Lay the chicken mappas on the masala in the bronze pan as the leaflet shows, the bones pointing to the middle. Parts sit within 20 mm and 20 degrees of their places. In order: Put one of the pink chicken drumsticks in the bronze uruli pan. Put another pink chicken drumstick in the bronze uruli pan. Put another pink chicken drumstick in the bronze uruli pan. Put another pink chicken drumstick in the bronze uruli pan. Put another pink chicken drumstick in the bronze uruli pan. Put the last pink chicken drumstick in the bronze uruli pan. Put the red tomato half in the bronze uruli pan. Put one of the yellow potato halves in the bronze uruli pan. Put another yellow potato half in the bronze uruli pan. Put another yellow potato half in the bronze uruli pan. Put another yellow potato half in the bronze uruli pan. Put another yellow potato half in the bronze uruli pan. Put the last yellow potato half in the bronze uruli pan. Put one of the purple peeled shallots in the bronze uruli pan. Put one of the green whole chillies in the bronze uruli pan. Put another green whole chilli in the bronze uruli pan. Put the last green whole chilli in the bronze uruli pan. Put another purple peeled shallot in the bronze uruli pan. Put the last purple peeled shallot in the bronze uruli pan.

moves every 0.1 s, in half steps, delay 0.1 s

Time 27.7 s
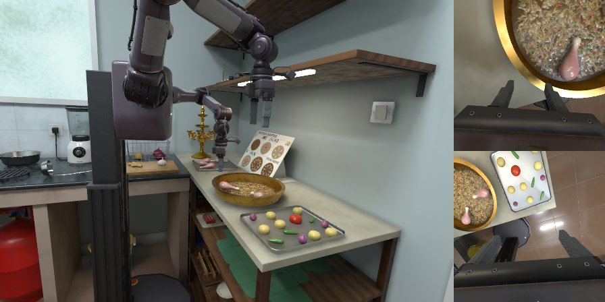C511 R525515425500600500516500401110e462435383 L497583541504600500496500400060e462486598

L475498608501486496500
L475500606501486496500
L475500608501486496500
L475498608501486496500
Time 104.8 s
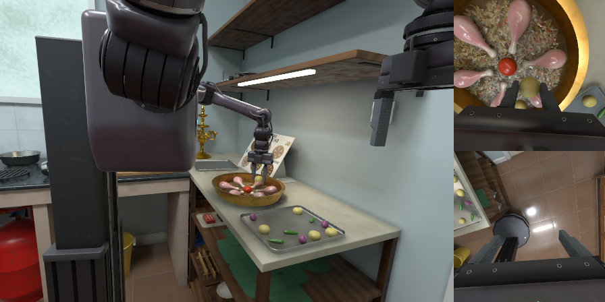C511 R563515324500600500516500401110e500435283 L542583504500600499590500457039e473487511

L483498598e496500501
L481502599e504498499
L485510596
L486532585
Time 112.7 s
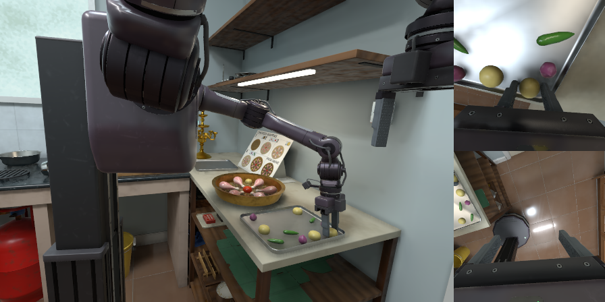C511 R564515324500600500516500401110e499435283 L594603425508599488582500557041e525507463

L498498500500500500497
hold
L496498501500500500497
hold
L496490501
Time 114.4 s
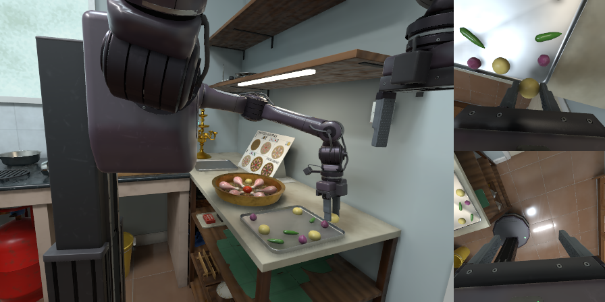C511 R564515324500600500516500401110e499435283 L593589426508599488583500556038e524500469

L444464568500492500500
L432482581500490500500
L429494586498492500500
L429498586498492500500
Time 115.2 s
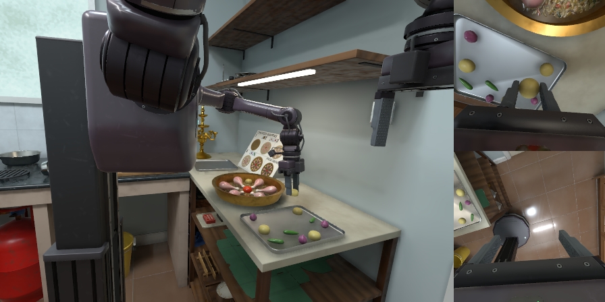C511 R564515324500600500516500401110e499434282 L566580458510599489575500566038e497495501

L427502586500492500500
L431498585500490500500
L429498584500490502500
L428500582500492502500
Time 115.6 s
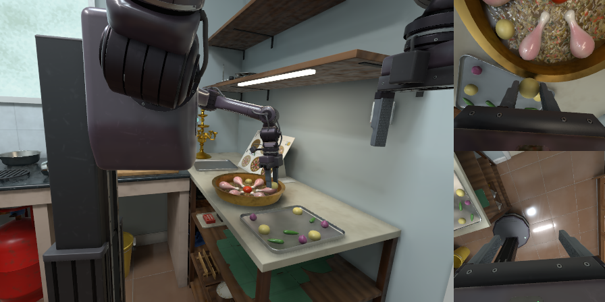C511 R563515324500600500516500401110e500434282 L551581477511599489570500571038e476493510

L429500584500492500500
L431498583500490500500
L431498583500490500500
L431498583500492500500e428500498
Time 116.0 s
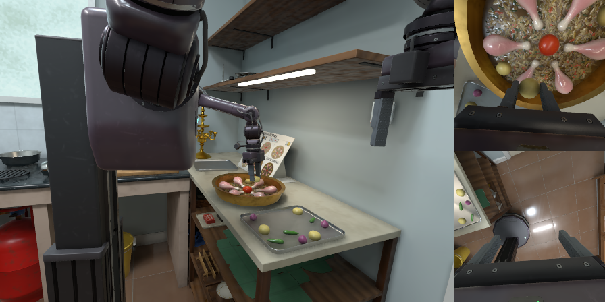C511 R563515324500600500516500401110e500434282 L535581496511599490565500576038e457492513

L429498584502492500500e435502492
L428498582500490502500e442498490
L431502583500490500500e453498492
L432512579500492500500
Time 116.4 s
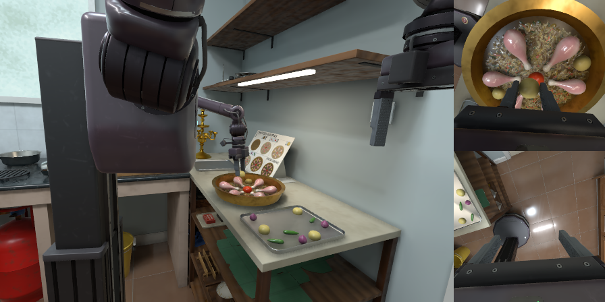C511 R563515324500600500516500401110e499435283 L520581514512599491560500580038e441491511

L443538566502492500500
L454566551
L474572528
L490562510500498500500
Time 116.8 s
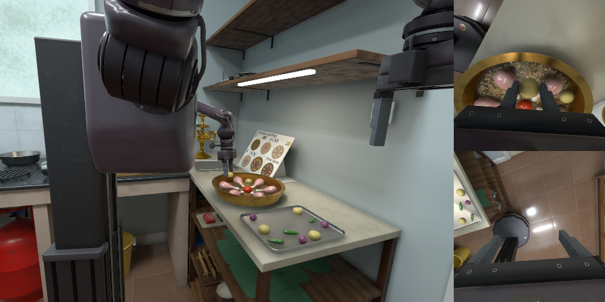C511 R563515324500600500516500401110e500435283 L507589529512599491555500583038e435490510

L496542501
L498524498502500500508
L497510497
hold
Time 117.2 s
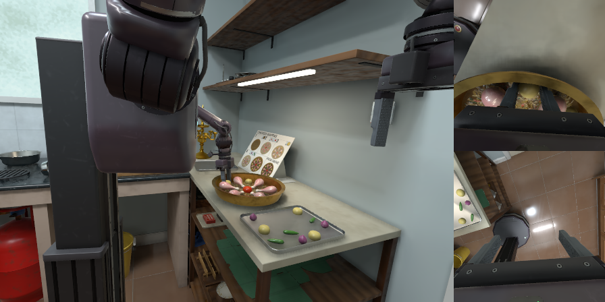C511 R564515324500600500516500401110e500435283 L506600531512599492555500584038e439491511

hold
hold
hold
hold
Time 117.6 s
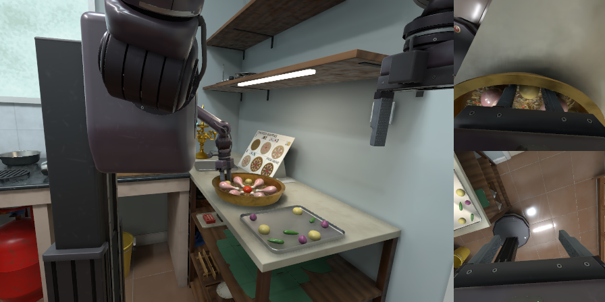C511 R563515324500600500516500401110e500435283 L505600531512599492555500584046e439491511

hold
L501496496
L501496496
hold
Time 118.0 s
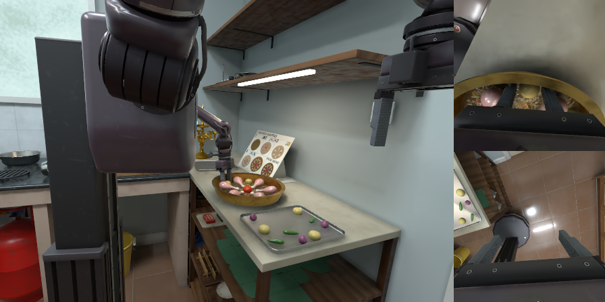C511 R563515324500600500516500401110e500435283 L506600531512599492555500584046e439491511

hold
L499476496
L503454493
L511434485
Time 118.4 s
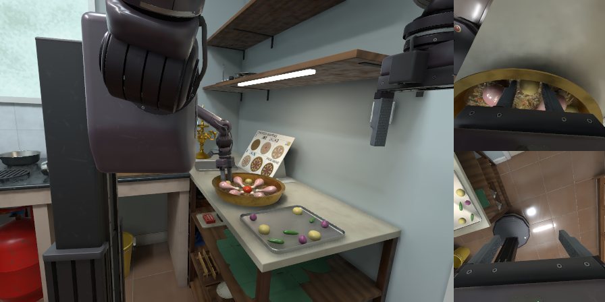C511 R564515325500600500516500401110e500435283 L506597530512599492555500583046e438491511

L524426472500498500500
L547442453501496504500
L567468434501496506510
L577486425503496505500
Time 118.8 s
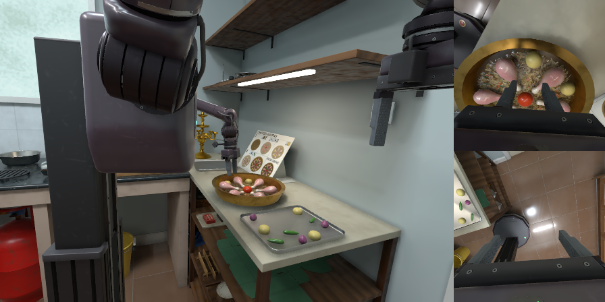C511 R563515324500600500516500401110e500435283 L514584523511599493553500585046e437490510

L577494425503496503500
L575498424503496503500
L575498424503496503500e591506502
L575498422503496503500e598502496
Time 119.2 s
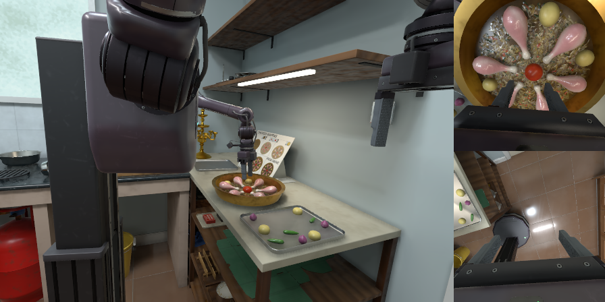C511 R564515324500600500516500401110e500435283 L532583507508600495551500586056e453493513

L577498423503496503500e602500489
L577498423501496504500
L575496426501496504500
L573498424503496503500
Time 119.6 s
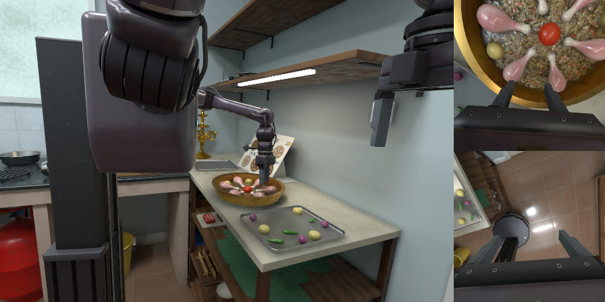C511 R564515324500600500516500401110e500435283 L547583492505600497548500588056e474493511

L575500424503496503500
L575502422503496503500e606498443
L573504424501496504500e600482434
L565512434503496503500e591486430
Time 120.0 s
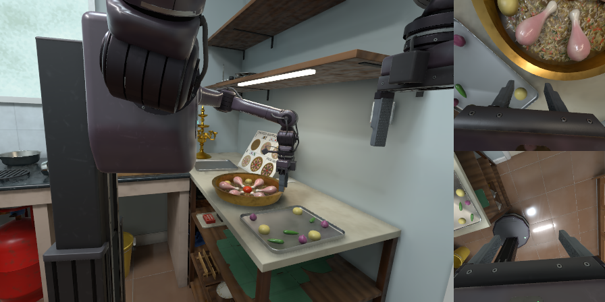C511 R563515324500600500516500401110e499435283 L564584476502600499545500589056e496494501

L554524447e574502436
L537530463
L520528479
L505518493500500500500
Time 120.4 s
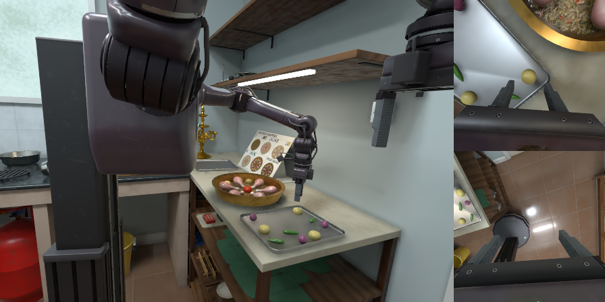C511 R564515324500600500516500401110e499435283 L577589463500600500544500590056e512493489

hold
hold
hold
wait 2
L497500503
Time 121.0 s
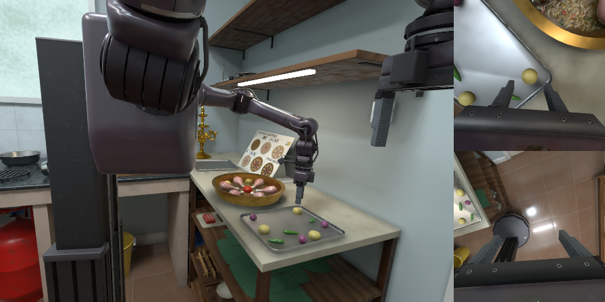C511 R564515324500600500516500401110e499435283 L578591463500600500544500590056e513495487

hold
hold
hold
L498518500
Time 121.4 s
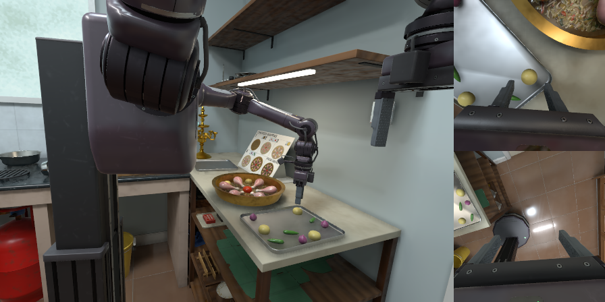C511 R564515324500600500516500401110e499435283 L578591463500600500544500590056e513495487

L498538500
L496546501
L498544500500500500497
L498534498
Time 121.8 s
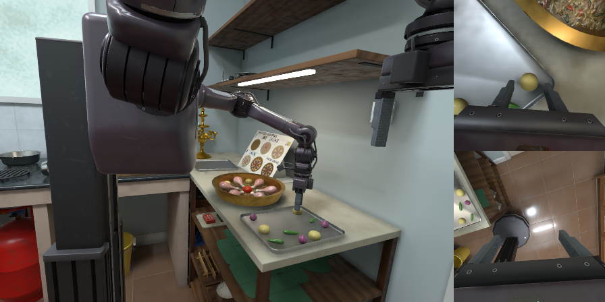C511 R564515324500600500516500401110e499435283 L578599463500600500544500590056e514498486

L498520498
L496508499500500498497
hold
L498498500500498500497
